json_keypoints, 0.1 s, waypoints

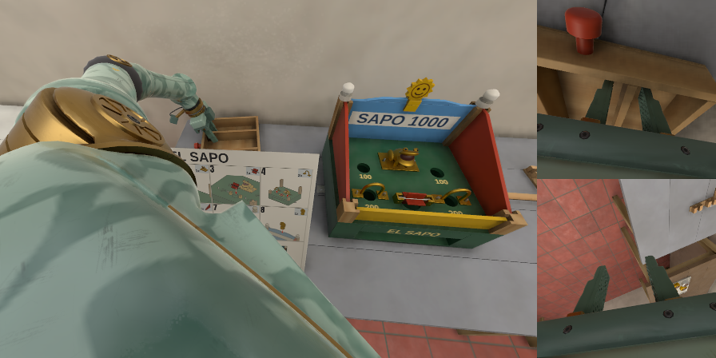R 516 -423 363, 41 -15 -90, 72 66 22, 48. L 314 677 31, 26 -17 -95, 57 82 1, 33. Base. Head 51 54. Camera 78 56 621, 37 45 -81, 77 -63 0
{"right": {"points": [466.5, -404.7, 470.5, 492.0, -445.4, 355.4, 540.4, -400.4, 370.2]}, "left": {"points": [283.5, 697.4, 145.2, 329.7, 698.6, 31.3, 299.1, 654.9, 30.9]}, "base": [0.0, 0.0, 0.000], "head": [0.886, 0.949]}

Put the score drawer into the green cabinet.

{"right": {"points": [466.8, -405.8, 471.2, 491.8, -446.1, 355.9, 540.4, -401.2, 370.6]}, "left": {"points": [285.2, 697.6, 143.3, 330.6, 698.3, 29.0, 300.1, 654.6, 29.0]}, "base": [-0.7, 0.5, 0.001], "head": [0.880, 0.949]}
